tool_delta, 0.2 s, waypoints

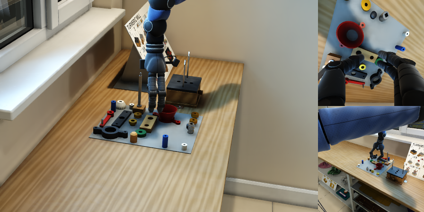R 24 725 1569, 4 98 -22, 16 -22 -96, 36, tips 0 -30 177, 15 28 178, -15 29 178. Base. Camera 814, 2 42 91, 100 -6 0

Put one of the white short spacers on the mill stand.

R501503500500500500499t500503500i500498500m500498500 B500500500
